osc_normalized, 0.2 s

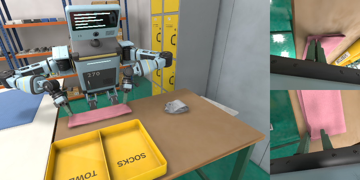R 409 -248 825, 40 34 -85, 91 0 42, 30. L 421 98 826, 40 -33 -85, 90 0 43, 4. Base. Camera 1279 -113 1333, -85 29 -43, 35 93 -6

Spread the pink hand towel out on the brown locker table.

[0.000, 0.000, 0.000, 0.000, 0.000, 0.000, 0.46, 0.000, 0.000, 0.000, 0.000, 0.000, 0.000, 0.46, 0.000, 0.000, 0.000]
